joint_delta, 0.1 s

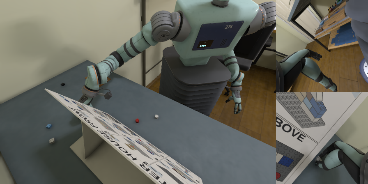R joints -14 46 40 116 61 -105 81, 312 -614 814, 0 0 -100, 48 -88 0, 3, tips 13 28 104, 13 52 105, 5 37 56. L joints -42 14 -13 120 5 -33 20, 174 250 571, -1 0 -100, -100 0 1, 81, tips 13 10 103, 18 -89 104, 3 -90 105. Torso joints 177. Base. Camera 692 -418 1286, -73 6 -68, 12 99 -4

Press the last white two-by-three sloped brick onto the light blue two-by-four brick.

R499513514510528474515497t501512495i502488496m500500498 B500500500
